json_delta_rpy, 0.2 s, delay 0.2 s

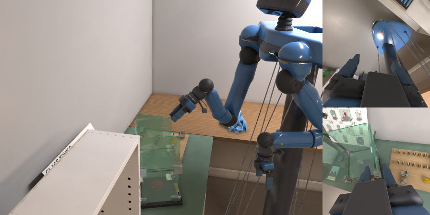R 528 -20 381, 70 1 -71, 2 -100 0, 37. L 118 216 137, -12 0 -99, 0 -100 0, 94. Base. Camera 790 1391 1060, -13 -91 -40, -99 13 2

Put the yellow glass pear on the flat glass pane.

{"right": {"position": {"x": -29.2, "y": -20.4, "z": -26.2}, "rotation": {"roll": -5.0, "pitch": 0.3, "yaw": -1.9}, "grip": 0.83}}
